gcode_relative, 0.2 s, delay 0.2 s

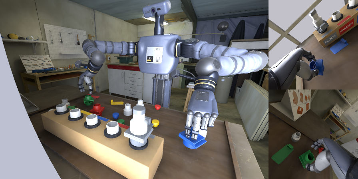R 527 -253 100, 1 -2 -100, -6 -100 2, 61, tips 15 9 124, 24 85 125, 6 85 125, -10 40 66, -21 39 59. L 586 331 76, 1 0 -100, -100 -2 -1, 27, tips 15 -25 124, 23 -66 125, 6 -67 126, -10 -40 58, -21 -40 52. Base. Camera 972 344 321, -82 -49 -29, -51 86 0

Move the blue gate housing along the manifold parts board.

T1 G91 G1 X-2.0 Y-0.9 Z-2.4 A0.0 B-0.1 C-0.4 S61.1
T2 G91 G1 X0.2 Y-0.4 Z-5.8 A0.0 B0.0 C0.0 S12.5
T2 M100 (thumb) -1.1 6.3 3.5
T2 M100 (index) 0.5 -2.5 1.0
T2 M100 (middle) 0.2 -2.4 1.1
T2 M100 (ring) -0.9 -0.7 -0.7
T2 M100 (little) -0.4 -1.0 -1.1
